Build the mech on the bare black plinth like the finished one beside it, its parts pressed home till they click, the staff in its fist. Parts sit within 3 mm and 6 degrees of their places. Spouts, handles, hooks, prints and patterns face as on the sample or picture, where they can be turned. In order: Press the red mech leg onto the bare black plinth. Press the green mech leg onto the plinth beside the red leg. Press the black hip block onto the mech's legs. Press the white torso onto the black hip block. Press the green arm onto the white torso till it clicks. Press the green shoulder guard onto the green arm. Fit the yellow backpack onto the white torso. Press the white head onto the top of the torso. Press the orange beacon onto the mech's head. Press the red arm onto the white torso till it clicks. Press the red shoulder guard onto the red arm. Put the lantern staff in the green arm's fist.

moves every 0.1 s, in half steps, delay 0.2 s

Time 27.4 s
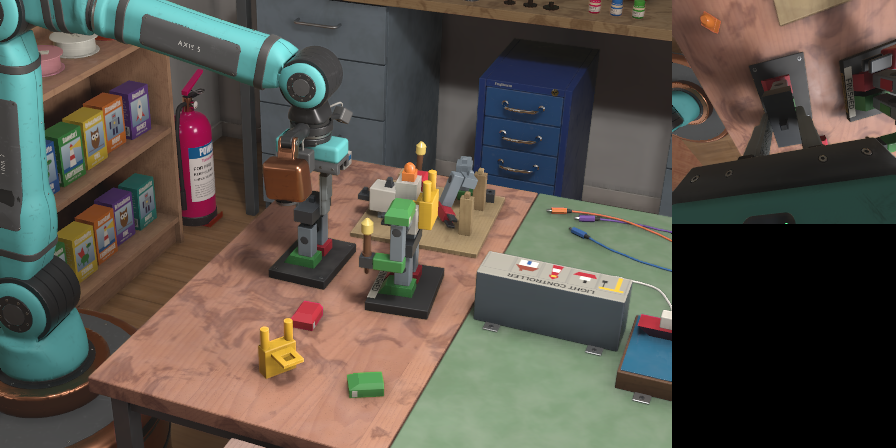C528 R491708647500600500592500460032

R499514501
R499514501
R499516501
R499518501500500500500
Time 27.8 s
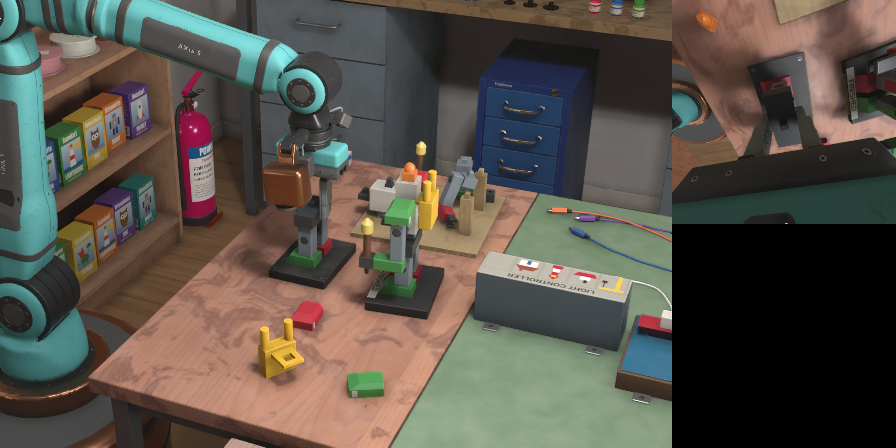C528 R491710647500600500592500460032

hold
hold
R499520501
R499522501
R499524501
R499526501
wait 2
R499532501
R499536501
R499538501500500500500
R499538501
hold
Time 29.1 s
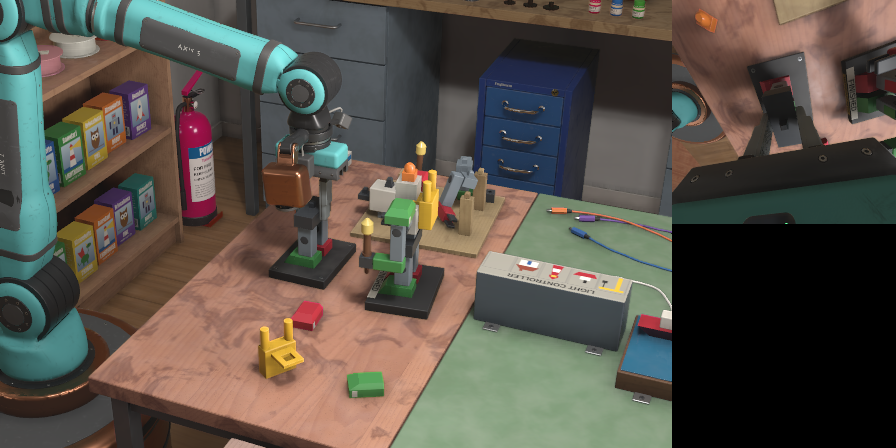C528 R491710647501600500592499460032

hold
R499526501
R499514501500500500500
R499506501
R499498501
hold
R499496501499500499515
hold
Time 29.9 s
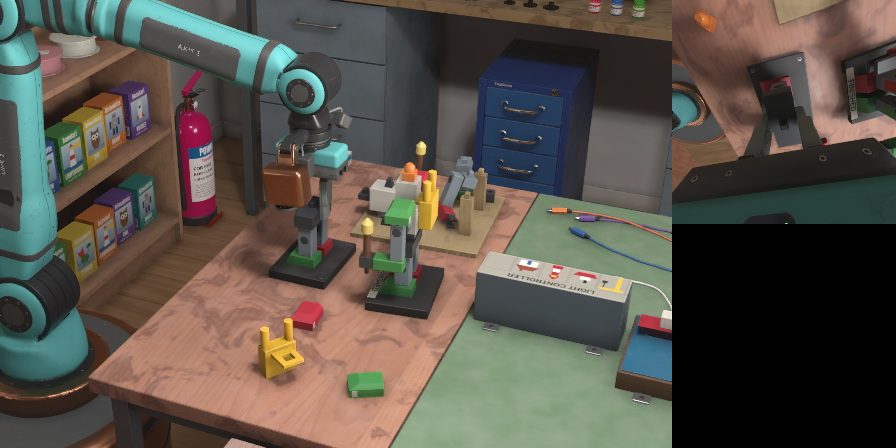C528 R491710647501600500592499460032

hold
R496498502
hold
hold
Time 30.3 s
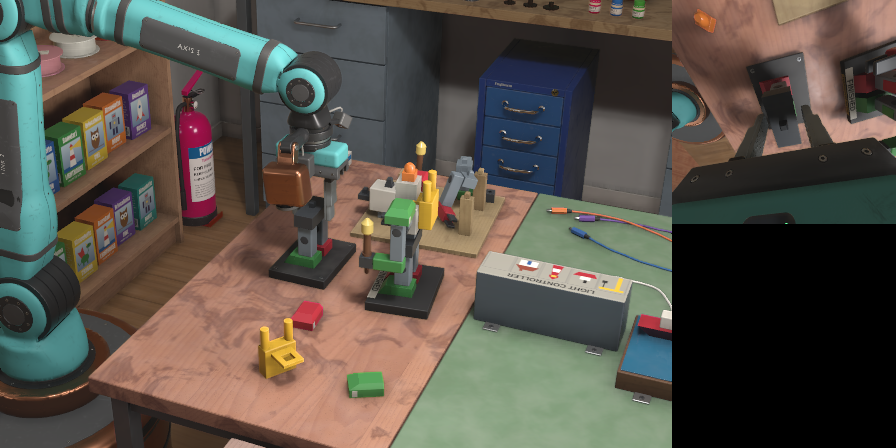C528 R491710647501600499592499460047

hold
R499486501
R499474501
R502458504
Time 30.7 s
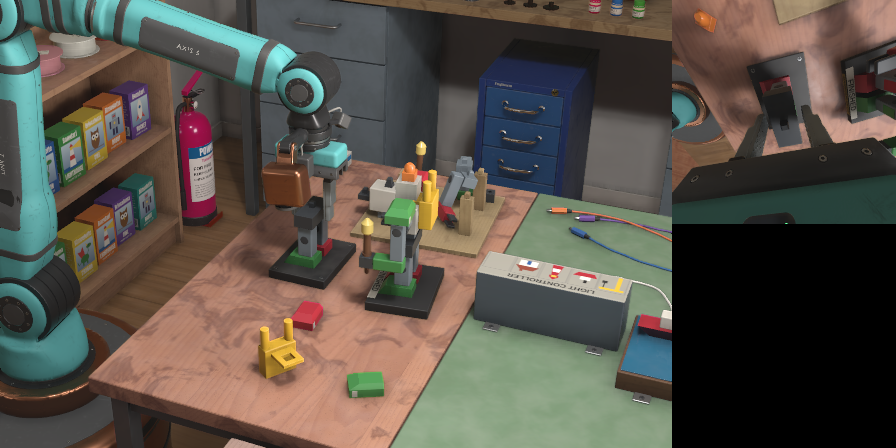C528 R491709647501600499592499460047

R506452511500496500500
R522458530500480500500
R539472550500460500517
R552484565500438500500
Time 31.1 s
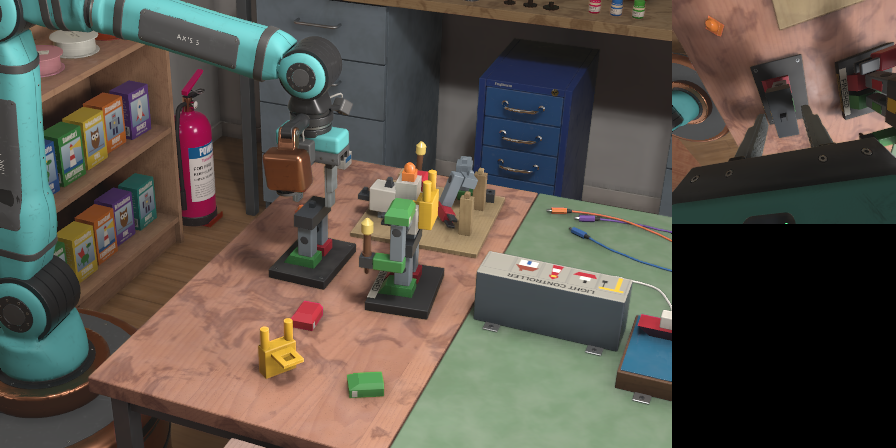C528 R493701650501600499594498467047

R560490571500420500500
R560492574500410500500
R561494576500408500500
R561496576500408500500
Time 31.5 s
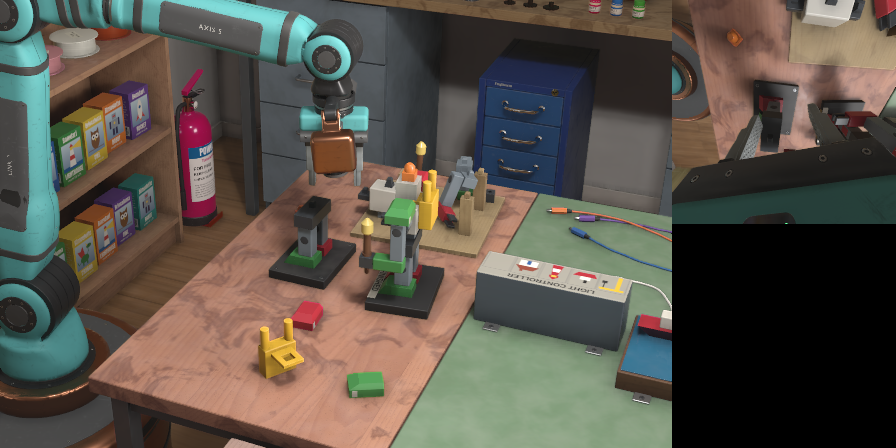C528 R503700661501600499600499509064

R561498576500408500500
R561504576500406500500
R560510574500408500500
R555522567501418501500
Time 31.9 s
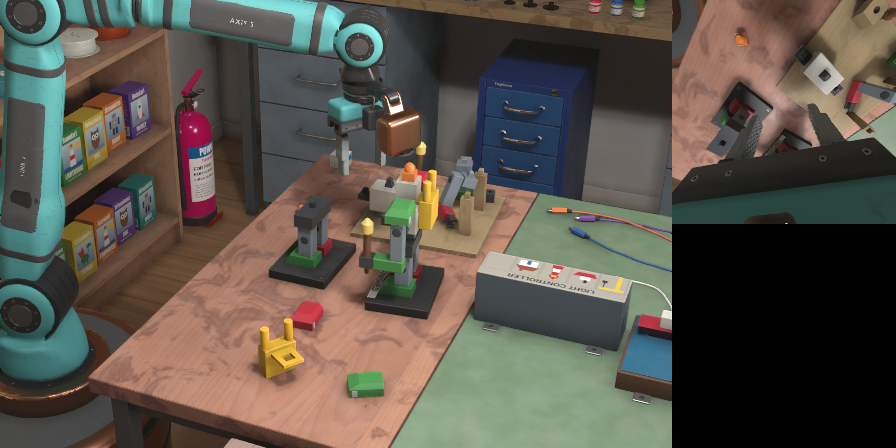C528 R516700677500600499572500569064

R548532558501432501500
R532536539501456499500
R516530522501478499500
R502518507
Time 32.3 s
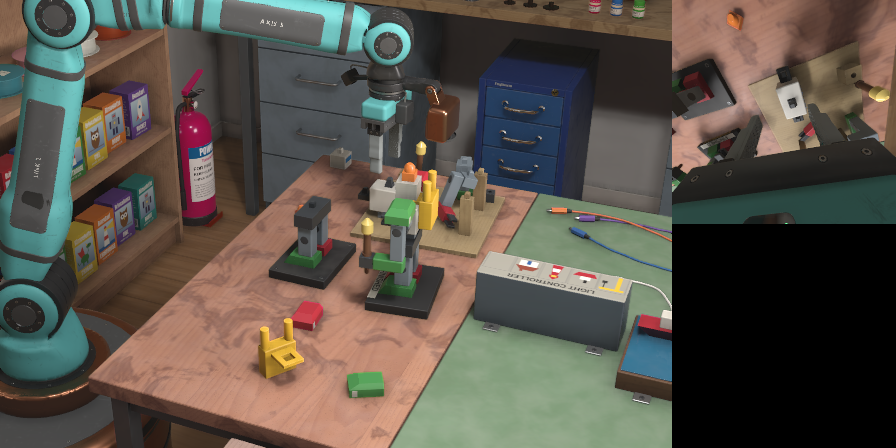C528 R524706686500600499541501591064

R499508501
hold
hold
hold
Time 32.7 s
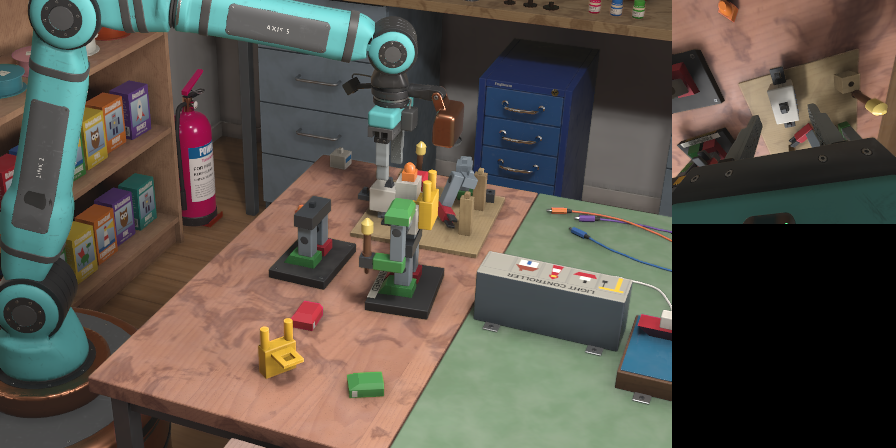C528 R525708687500600500538500592064

R497510500
R499524501
R499548501
R500560500
R497558500
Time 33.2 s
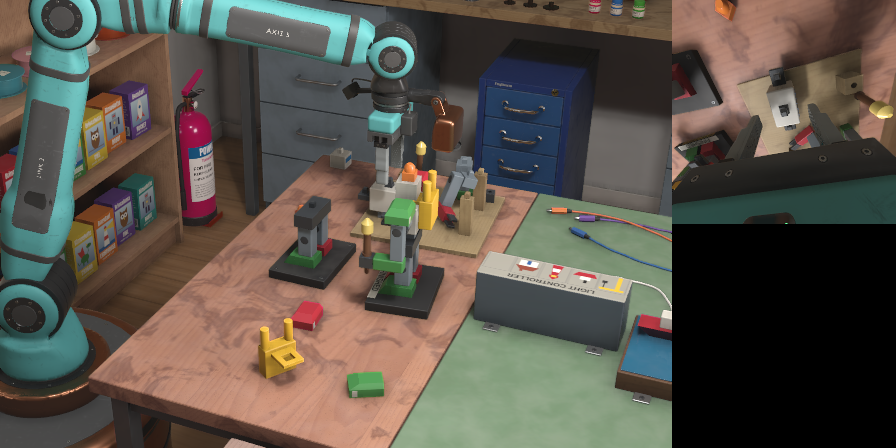C528 R525713687500600500539500592064

R497542500
R497522500
hold
hold
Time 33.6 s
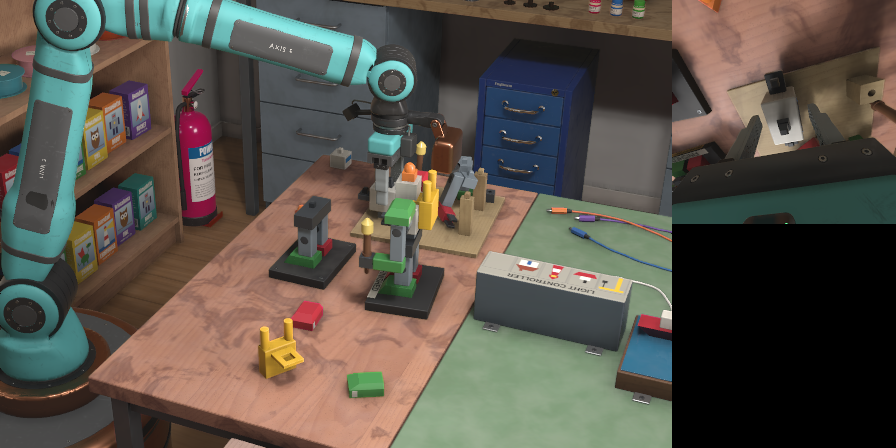C528 R525722687500600500539500592064

R499498501500500500460
R499498501500500500460
R499498501500500500460
R500496500500500500490
